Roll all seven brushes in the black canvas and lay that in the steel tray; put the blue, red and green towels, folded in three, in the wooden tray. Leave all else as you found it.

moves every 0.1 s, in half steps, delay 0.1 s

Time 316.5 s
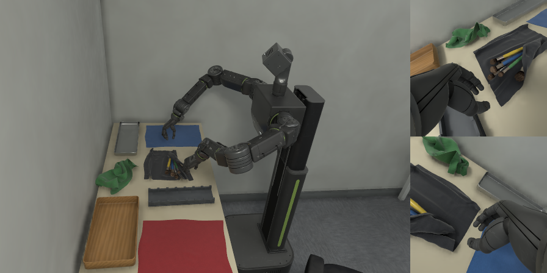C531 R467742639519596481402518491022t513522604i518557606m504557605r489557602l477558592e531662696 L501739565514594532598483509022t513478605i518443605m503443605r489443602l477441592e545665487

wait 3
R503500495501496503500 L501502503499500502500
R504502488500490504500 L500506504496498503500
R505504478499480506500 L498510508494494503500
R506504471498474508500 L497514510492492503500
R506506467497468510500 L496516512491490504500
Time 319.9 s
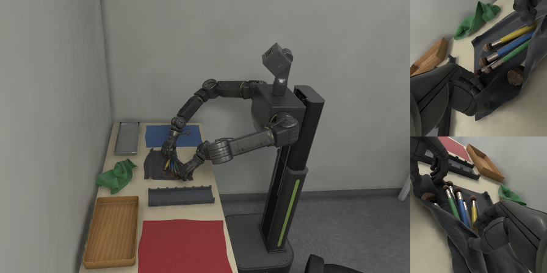C531 R471756611507599485445492417021t513523604i518556606m504557605r489556602l477557592e525679684 L495761576498600505593500537021t513477605i518444605m503444605r489444602l477442592e530679518

R501500498500498500500t500504500i500494499m500496500r500495500l500494500 Lt500494499i500507499m500505500r500505500l500506500
Rt499504500i500495500m500496500r500495500l500494500 Lt500495499i500507499m500505500r500505500l500506500
Rt499504500m500496500r500495500l500494500 Lt500495500i500505500m500504500r500505500l501506500
Rt500504500i500496500m500496500r500494500l500494500 Li500505500m500504500r500505500l501506500
Rt500504500i500495500m500496500r500494500l500494500 Lt500496500i500506500m500504501r500505500l500506500
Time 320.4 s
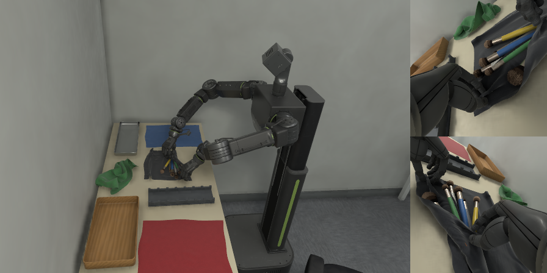C531 R471757611507599485446491416007t513529604i518547605m504550605r489548602l476548592e525680684 L495761576498600505593500537005t513470604i518452605m503452605r489452602l476452592e530679518

Rt500505500i500495500m500496500r500494500l501494500 Lt500494499i500507499m500504500r500505500l500506500
Rt500505500i500494499m500496500r501494500 Lt500493499i499508498m500505500r500505500l500505500
Rt500505500i500494498m500495500 Lt500494500i499508498m500505500r500505500
Rt500507499m500495500 Lt501497499i499503499m500505500r500504500
Rt500508499m500495500 Lt501490497i499505498m500502499
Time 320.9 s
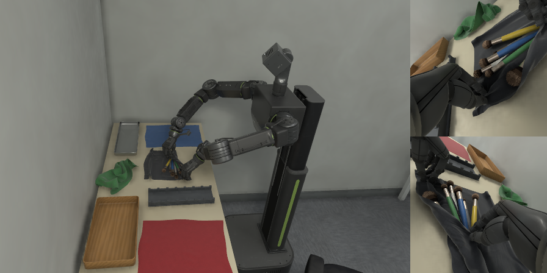C531 R471757611507599485446491416000t513532605i518542606m504544605r490539603l477541592e525680684 L495761576498600505593500537000t512469606i518456606m503457606r489459602l477460592e530679518

Rt500508499m500495500 Lt503478492i499511496m501505497
Rt501514495i499495498m500497498 Lt504467485i498516493m501507496
Rt503526489i498488495m501493496 Lt505465482i498518491m501509495
Rt504535482i497483491m501490494
Rt505533483m501488494 Lt504466483i496518491
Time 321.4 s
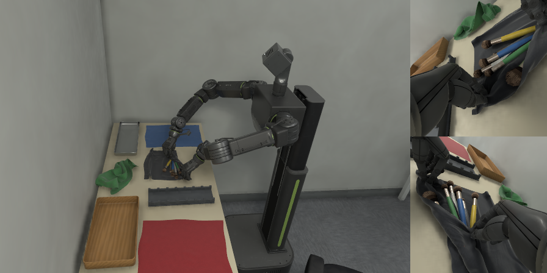C531 R471756611507599485446491416000t512537605i518541605m504543606r490538602l477540592e525680684 L495761576498600505593500537000t512467606i519457606m505457606r489462602l477460592e530679518

Li497519491
Lt504466483
hold
Rm502491495
hold
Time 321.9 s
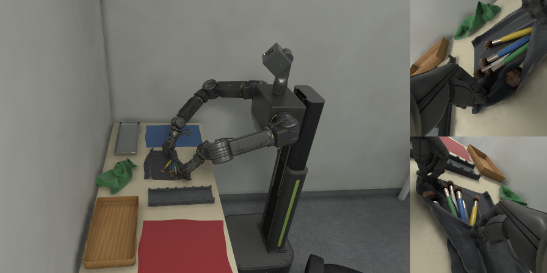C531 R471757611507599485446491416000t510543603i518539604m502541606r490538602l477540592e525680684 L495761576498600505593500537000t512466606i519455606m506457606r489462602l477460592e530679518

R503498499500502500500t506527485 L501502498m498511495
R504492502500506500500t505525487i497485492 L499498497
R505488503500508500500t503517492i498489495m499493496e495478502 L499494497
R505484503500510500500t502512495i498492496m499494497 L499490497
R505482503500510500500t502513495 L499486497499502502500
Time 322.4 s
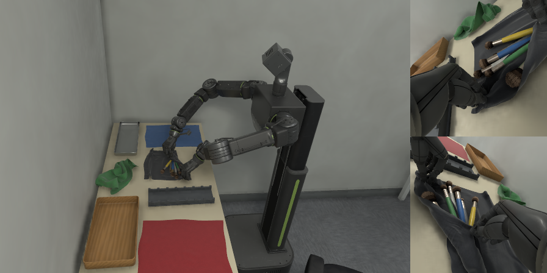C531 R471756612507599485444491418000t512542604i519539605m505541606r490538602l477540592e524678685 L495761576498600505593499537000t512465605i518455606m502457606r489462602l477460592e530679518

R504480505500510500500t503515494i498490496m500494497 L499484497
R504482505502510501500t505518492i499488495m500493496 L500486500500502500500
R504482505502510501500t506521490i500487493m501491495 L500486500500502500500
R505482503500510500500t503495501i501502501m500500499r500504500l500503500 L498486499
R505482503500512500500 L499486497500502500500
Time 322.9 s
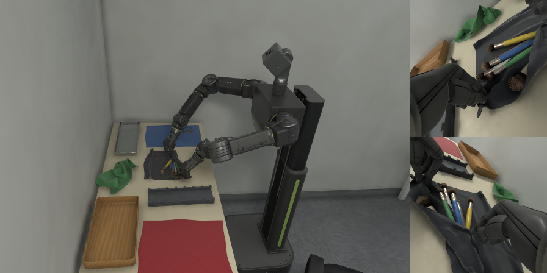C531 R472752613506599485438492422000t511542604i518539604m504542606r490538602l477540592e524671686 L495758576498600505593500536000t512465605i518455606m502457606r489462602l477460592e530677517

R505482503500512500500e502484505 L499486497
R506482501500510500500t502501499i499498499m500498498e506492510 L499486497502502501500
R506486501500508500500t502499500i501500500m500499499
Rt501497500i501501500 L500494500500502500500
Rt501498500m500499500
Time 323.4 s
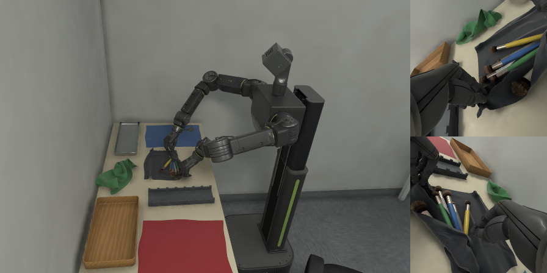C531 R472749614505599484432491428000t510541603i518540605m503543606r490542602l477543592e524668688 L494755575498600505594500535000t512465605i518455606m502457606r489462602l477460592e530675516

R503498499
Rt501499500i501501501 L503498499
Rt500499500
R508498493t500497500i501503501m499501500r499502500l499502500 L504498497502500501500e499496502
R517500484503502499500t499488501i502510503m499509501r499508500l498508501 L504500497508502502500e503496490
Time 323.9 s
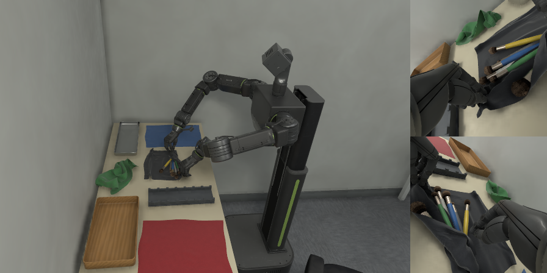C531 R472748614504599484431492428000t511541602i519540605m503542606r490542602l477543592e525667688 L494755575498600505594500534000t512465605i518455606m502457606r489462602l477460592e530675516

R533502468504504497500t499477501i502522503m499515501r500514500l498517501 L505502496513506505500
R547504450505506496500t500474502i502520502m499517501r500517500l500517500 L504504493521508507500
R558502438505508496500i500512499m501515499r501511500 L505506491528510508500
R563502431505508496500t501492500i499509498m501509499r500509500l501507499 L505508491529512509500
R564504430505508496500t501498500i498507498l501504499 L505508491531512510500
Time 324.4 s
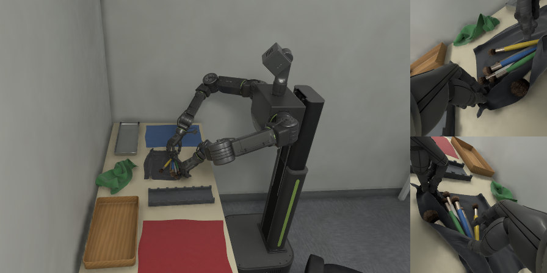C531 R479749607506599487429495430031t510516604i521559609m501560606r489559602l476561593e525672687 L494756575495599516595499530000t512465605i518455606m502457606r489462602l477460592e532675510

R560508432505508496500t501500500i498504498m501501500 L505508491531512510500
R551514446505506496500 L505508494528512508500e529520459
R536522462 L504508493522512505500e521510468
R520528479t501500501m500499500 L505506496516510504500
R510532489t501501501i499499500 L505506496514510503500
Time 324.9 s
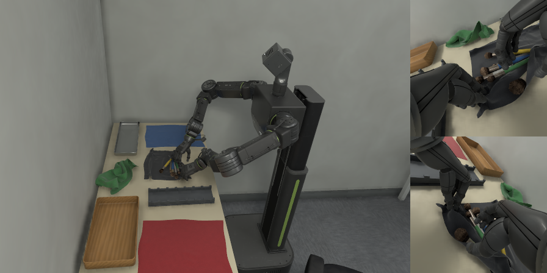C531 R491752594509599490425500434037t511514604i519564605m503565606r489564603l477565592e523680682 L495758574492592538598500521000t512465605i518455606m502457606r489462602l477460592e538680500

R507532495 L505504496512508504500
R505530496t501501500 L503504495510508503500
R505522496 L505504496508506502500
R503512499 L504502497504504500500
hold
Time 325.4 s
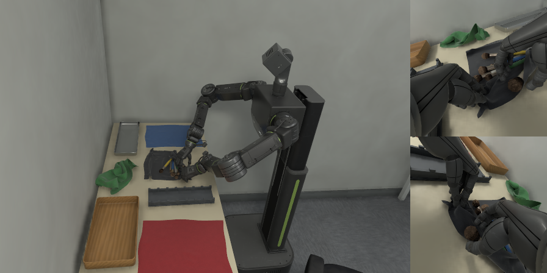C531 R492758592509599490425500434036t512515605i518563605m503564606r489564603l477565592e523685679 L495759574493589546599500515000t512465605i518455606m502457606r489462602l477460592e542682496

hold
Rm501500499
hold
hold
Rr500501500
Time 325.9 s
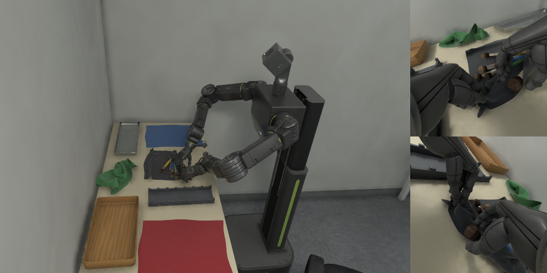C531 R492759592509599490425500434035t513515604i518563605m504563605r490564602l477565592e523685679 L495759574494588547599500514000t512465605i518455606m502457606r489462602l477460592e542682495

Rl500501500 L499498502
hold
Rr500501500
hold
hold
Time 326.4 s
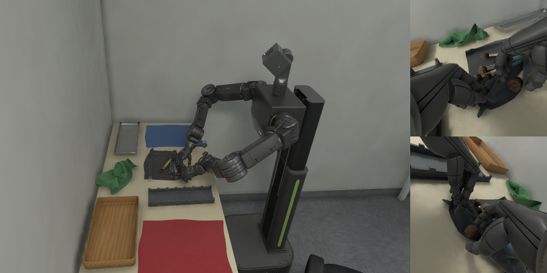C531 R492759592509599490425500434035t513515604i518563605m504564605r490564602l477566592e523685679 L495759574494588547599500514000t512465605i518455606m502457606r489462602l477460592e542682496

R504500497t500505500i500495500m500496500r500495500l500495500
R505500494
Rt500505500i500495500m500496501r500495500l500495500
Rt500504500i500494500m500496501r500495500l500495500
Rt500504500i500494500m499495500r500495500l500495500
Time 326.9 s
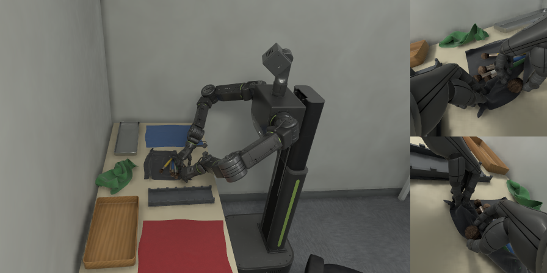C531 R493759592509599490425500434027t513520604i518559605m504560605r490559602l477561592e523686679 L495759574494588547599500514000t512465605i518455606m502457606r489462602l477460592e542682496

R503498499t500504500i500499500m499494500r500495500l500495500
Rt500500499m500494500r500495500l500495500
Rm500495500r500495500l500495500
Rr500495500l500495500
Rt500507499i500496499m500499499
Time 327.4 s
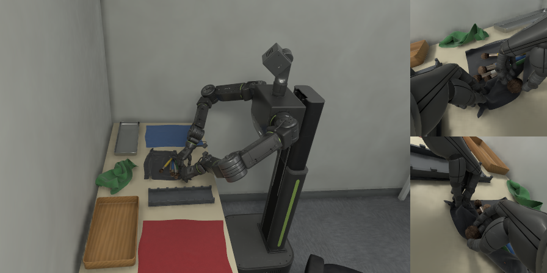C531 R493759591509599490425500434022t512520604i518557606m503552606r490551602l477553592e523686679 L495759574494588547599500514000t512465605i518455606m502457606r489462602l477460592e542682496

Rt501509499i500495499m500499499
Rt501508499
R502500501t501508499
Rt501509499i500494499m500497499l500499500
Rt501510498
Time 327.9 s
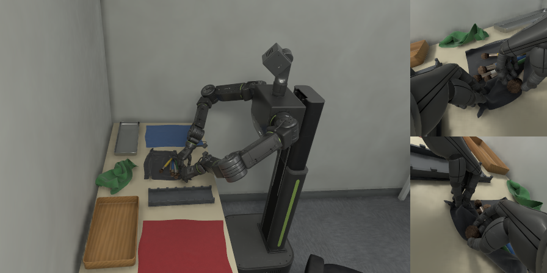C531 R493759591509599490425500434020t513522604i518556606m503553606r490548602l477550592e523686679 L495759574494588547599500514000t512465605i518455606m502457606r489462602l477460592e542682496

Ri499493499r500499500
Rt501511497i499492498m501496499l500499500
hold
Rr500499500
Rt501512497
Ri500492498
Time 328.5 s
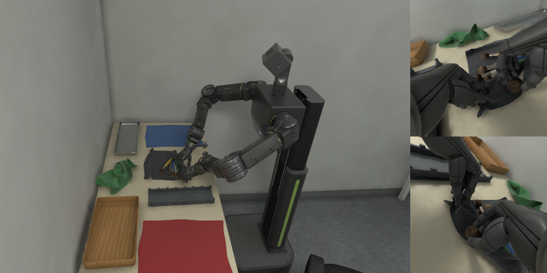C531 R493759592509599490425500434019t513522605i518556606m504552606r490547602l477549592e523686679 L495759574494588547599500514000t512465605i518455606m502457606r489462602l477460592e542682496

Rm500496498
hold
Rt501513497i499491498
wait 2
R500486500500502500500e495488497
R498474499500504500500t501514496m500495498l500499500
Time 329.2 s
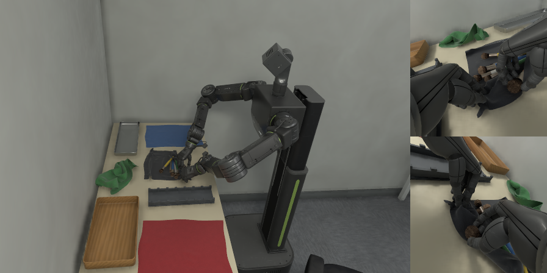C531 R493759592509599490425500434019t513522605i518556606m503552605r490547602l477549592e523686679 L495759574494588547599500514000t512465605i518455606m502457606r489462602l477460592e542682496

R493464496500508500500i500490497r500499500
R489464492500510500500
R481472490498512499500
R473484488496514498500
R466492487496516498500
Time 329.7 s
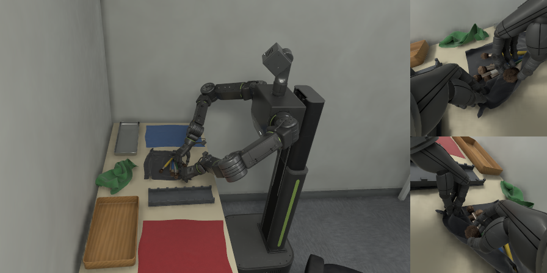C531 R490753590509599488421500439018t513522605i519556606m503552605r490547602l477548592e522683678 L495759574494588547599500514000t512465605i518455606m502457606r489462602l477460592e542682496

R466498487496516498500
R468500488495516497500
R471504491495516497500
R475508496495514497500
R480508496496512498500
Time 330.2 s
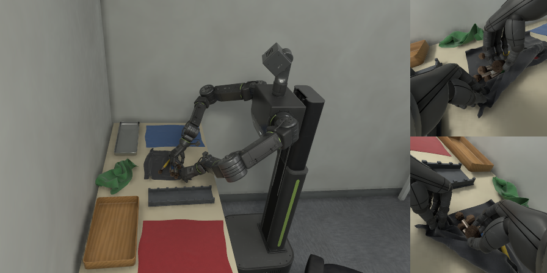C531 R482753587510598484414500449018t513522605i519556606m503552605r490547602l477548592e521684675 L495759574494588547599500514000t512465605i518455606m502457606r489462602l477460592e542682496

R488506498
hold
hold
hold
hold
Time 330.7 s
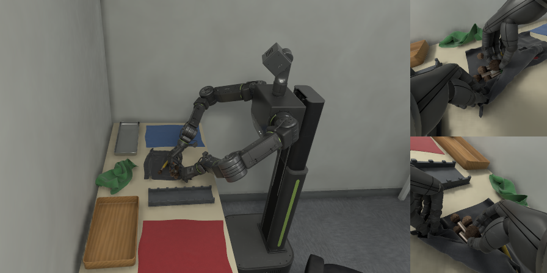C531 R480754587510598482412500453018t513522605i519556606m503552605r490546602l477548592e521686673 L495759574494588547599500514000t512465605i518455606m502457606r489462602l477460592e542682496

hold
R501502498
R500504500t501511497i499493498m501498499r500502500l499503500
Rt500503499i499499499m500503500r500505500l499508501
Rt500497500i499504499m500508500r500513500l499510500
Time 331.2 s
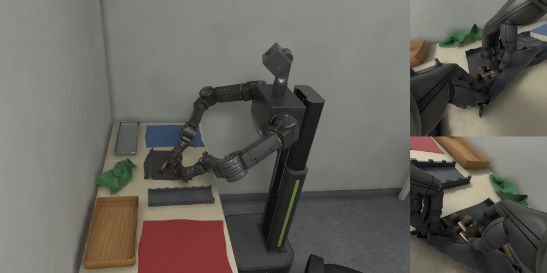C531 R480755587510598482412500453019t513522605i518556606m503552605r490547602l477549592e521686673 L495759574494588547599500514000t512465605i518455606m502457606r489462602l477460592e542682496

Rt500496500i499504500m500508500l500508500
Rt500495500i500504500m500506500r500509500l501508499
Rt500497500i500502500
Rt500499500
R502486501l500501500e496488500
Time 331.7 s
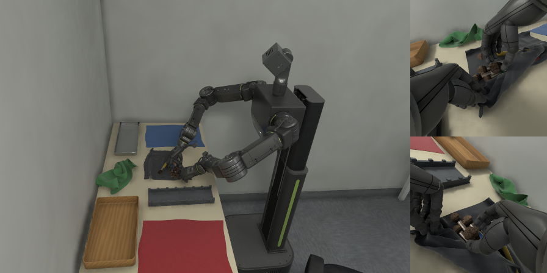C531 R480755587510598482412500453031t513518604i518561605m503561605r490561602l477562591e521686673 L495759574494588547599500514000t512465605i518455606m502457606r489462602l477460592e542682496

R501472503e495478506
R498456512e495470513
R494448524500502500500e500466525
R486460552501504498500e509466539
R479476579502508496500e516470547
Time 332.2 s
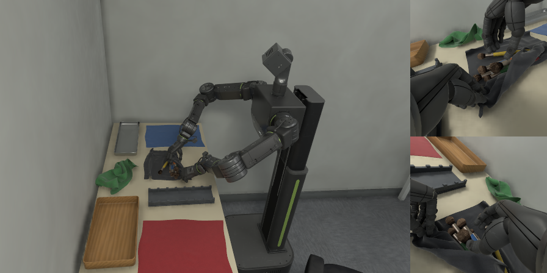C531 R479747590509598482411500454030t513518604i518561605m503561605r490561602l477563591e520682675 L495759574494588547599500514000t512465605i518455606m502457606r489462602l477460592e542682496

R474490597505510496500
R475496604505510494500
R474496606505510494500
R474496606505510496500
R473496599505510496500
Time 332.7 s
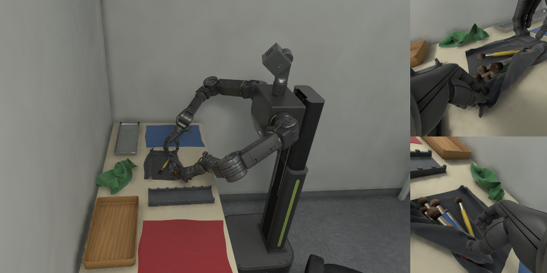C531 R473746612512598484408505460030t513518604i518561605m503561605r490561602l477563591e525676687 L495759574494588547599500514000t512465605i518455606m502457606r489462602l477460592e542682496

R475496591506508497500e522478532
R481496571504506497500e514482521
R488498553504504497500
R494498529
hold
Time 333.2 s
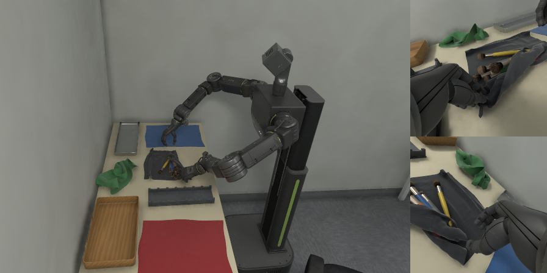C531 R468745629514598486407508465030t513518604i518561605m503561605r490561602l477563591e530672694 L495759574494588547599500514000t512465605i518455606m502457606r489462602l477460592e542682496

hold
hold
R503508495500502504500
R507520488499502511500
R510536481499500520500
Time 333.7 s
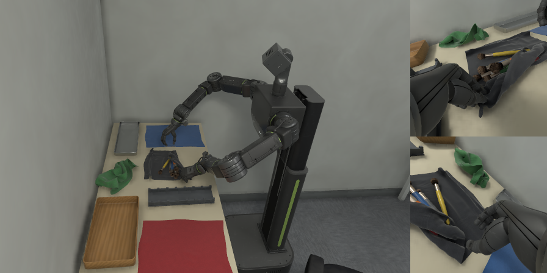C531 R468746629513598487406508466030t513518604i518561605m503561605r490561602l477563591e531672695 L495759574494588547599500514000t512465605i518455606m502457606r489462602l477460592e542682496

R512546473496500525500
R511552474496500520500
R509552482497500514500
R505544491
R505536496
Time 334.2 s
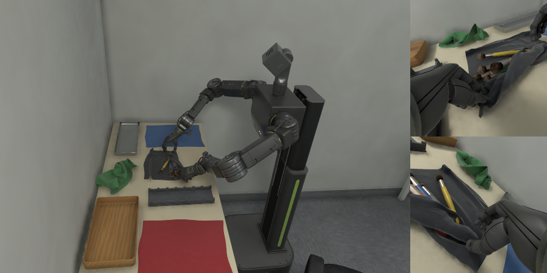C531 R469757625499599485406494466030t513518604i518561605m503561605r490561602l477563591e532681694 L495759574494588547599500514000t512465605i518455606m502457606r489462602l477460592e542682496

R504522497
hold
hold
hold
Rt500503500i500497500m500497500r500497500l500497500
Rt500505500i500495500m500495500r500495500l500495500
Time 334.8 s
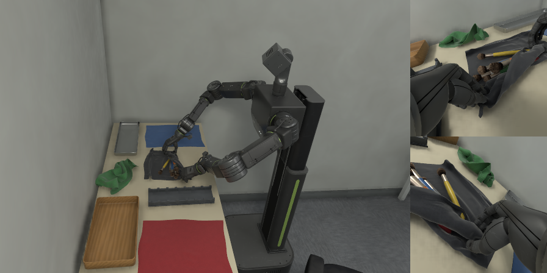C531 R469761624498599485406493466030t513518604i518561605m503561605r490561602l477562591e532684692 L495759574494588547599500514000t512465605i518455606m502457606r489462602l477460592e542682496

Rt500505500i500495500m500495500r500495500l500495500
Rt500504500i500495500m500495500r500495500l500495500
Rt500504500i500495500m500495500r500495500l500495500
Rt500504500i500495500m500494500r500495500l500496500
Rt500504500i500494500m500494500r500494500l500495500
